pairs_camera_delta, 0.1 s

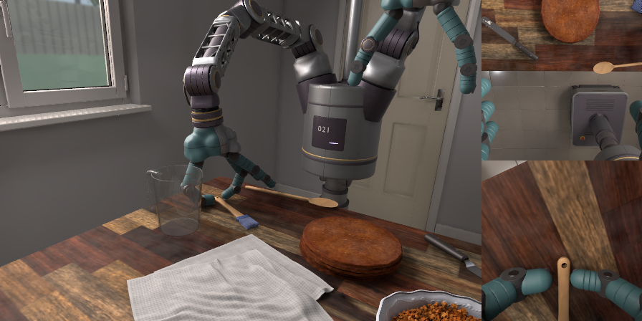R -64 118 970, 10 93 35, 86 -26 45, 24, tips 0 -28 208, 37 164 207, 0 24 210, -37 164 207. L 380 -188 748, -1 96 29, -81 -18 56, 202, tips 0 120 232, 37 -117 234, 0 -117 234, -37 -117 234. Camera 1251, 1 -96 -29

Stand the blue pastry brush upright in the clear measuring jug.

R: position x=+1 y=+1 z=+1 rotation rx=+0.2 ry=+0.1 rz=-0.3 grip=-7 thumb thumb_x=+0 thumb_y=+2 thumb_z=+0 index index_x=+0 index_y=+1 index_z=+0 middle middle_x=+0 middle_y=-5 middle_z=+0 ring ring_x=+0 ring_y=+1 ring_z=+0 | L: position x=+0 y=+0 z=+0 rotation rx=-0.1 ry=+0.0 rz=+0.0
